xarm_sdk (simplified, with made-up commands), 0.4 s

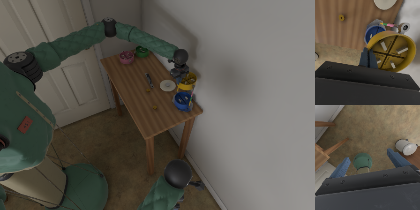R 760 -308 325, 0 0 -100, 0 -100 0, 110. L 885 383 253, 5 2 -100, 90 43 6, 3. Base. Camera 672 -508 1129, 5 63 -78, 100 -6 2
right.set_servo_cartesian([759.6, -308.1, 325.1, 179.9, 0.1, 0.0])
right.set_gripper_position(850)
left.set_servo_cartesian([884.7, 382.7, 253.3, 176.7, 0.0, 115.7])
left.set_gripper_position(25)
base.move(0.0, 0.0, 0.0)

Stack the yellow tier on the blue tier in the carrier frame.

right.set_servo_cartesian([760.5, -308.2, 325.5, 180.0, 0.1, 0.0])
left.set_servo_cartesian([885.7, 382.5, 238.5, 176.7, 0.0, 115.7])
left.set_gripper_position(1)
